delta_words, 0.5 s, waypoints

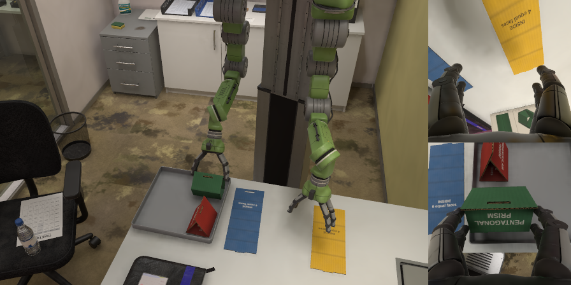R -45 1166 1182, -14 82 -55, -97 0 24, 121, tips 19 -69 147, 18 68 148, -18 68 147, -18 -69 147. L 314 1115 910, -7 98 -17, 77 -5 -63, 126, tips 19 74 147, 18 -74 147, -18 -74 147, -18 74 147. Base. Camera 1250, -2 64 76, 100 2 0

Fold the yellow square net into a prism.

R right 3 up 61 away 14 open 5t500495500i500505499m500505500r500496499 L right 91 down 59 away 38 tipaway 10 ccw 25 tipright 2i500500500m500500500r500500500 B500500500
